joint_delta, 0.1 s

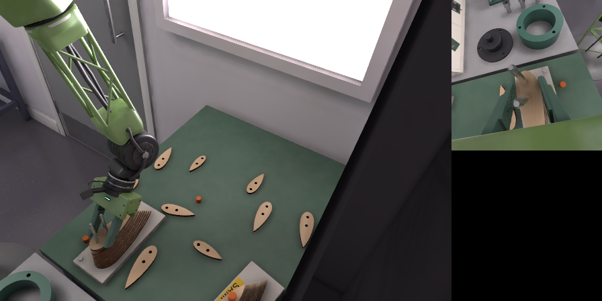R joints 5 37 125 -43 50 161, 599 -177 95, -39 -48 -78, -78 63 0, 43. Torso joints 605. Camera 816 -636 827, 11 71 -70, 99 -11 4

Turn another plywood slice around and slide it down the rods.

R502502504497485502497
